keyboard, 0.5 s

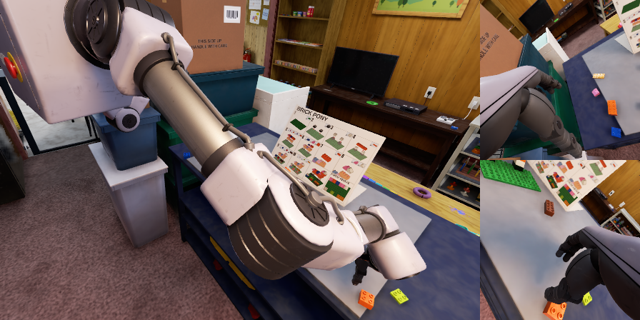R 344 568 379, 0 100 1, 41 -1 91, 58, tips 14 10 124, 24 83 125, 5 83 125, -11 40 65, -27 38 60. L -260 290 1052, 0 100 0, -65 0 -76, 96, tips 15 12 123, 26 -105 124, 5 -106 125, -16 -106 122, -40 -102 103. Base. Camera 642, 3 53 84, 100 -5 0

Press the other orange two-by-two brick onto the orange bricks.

R> d18 f10 s48 e6 x1
